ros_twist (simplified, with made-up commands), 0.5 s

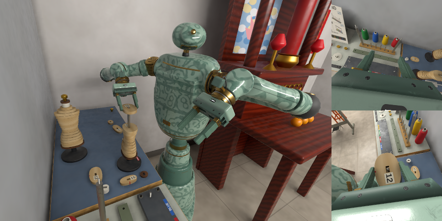R 372 -52 1148, 21 69 -70, 96 -29 0, 66. L 452 351 1238, 73 -21 -65, -26 -96 1, 67. Base. Camera 806 567 1485, -68 -60 -42, -69 72 8

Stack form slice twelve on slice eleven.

right_twist: {linear: {x: -0.001, y: 0.000, z: -0.146}, angular: {x: 0.00, y: 0.00, z: 0.00}}
right_gripper: {position: 0.062}
left_twist: {linear: {x: 0.000, y: 0.000, z: 0.000}, angular: {x: 0.00, y: 0.00, z: 0.00}}
left_gripper: {position: 0.067}
cmd_vel: {linear: {x: 0.000, y: 0.000}, angular: {z: 0.000}}
